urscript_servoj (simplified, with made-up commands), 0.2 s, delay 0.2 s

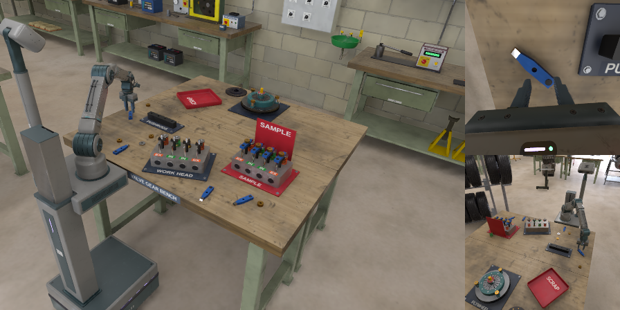R joints -31 47 -3 72 2 62 23, 605 308 1017, -1 -1 -100, 10 -100 1, 40. Torso joints 589. Base. Camera -781 -1297 2050, 72 42 -55, 54 -84 6
servoj([-0.5430, 0.8135, -0.0486, 1.2527, 0.0367, 1.0857, 0.3964])
rq_move(162)
set_torso([0.589])
set_base([0.000, 0.000, 0.0000])

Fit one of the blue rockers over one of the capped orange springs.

servoj([-0.4699, 0.8084, 0.0803, 1.2676, -0.0703, 1.0741, -0.0957])
set_base([0.000, 0.000, 0.0001])
